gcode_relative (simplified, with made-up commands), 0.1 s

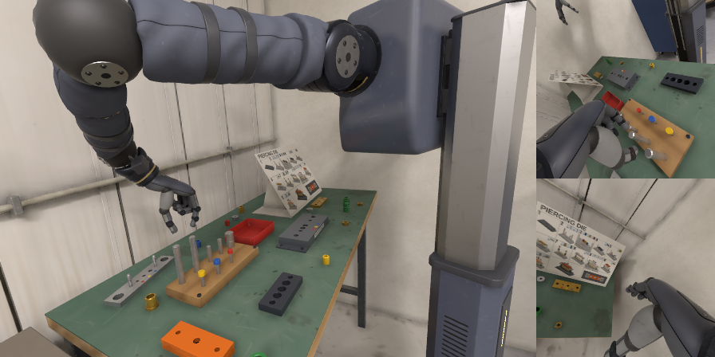R 378 -448 1212, 0 0 -100, 100 0 0, 96, tips 15 -12 123, 21 106 124, 4 106 125, -13 107 122, -28 104 102. L 353 417 983, 0 0 -100, 0 100 0, 18, tips 15 -24 125, 15 -69 125, 6 -44 74, -10 -40 66, -22 -39 59. Base. Camera -240 598 1206, 78 -59 -21, -62 -78 -8

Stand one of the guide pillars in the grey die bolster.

T2 G91 G1 X-5.4 Y8.3 Z-3.5 A-0.2 B-0.2 C-1.5 S18.0
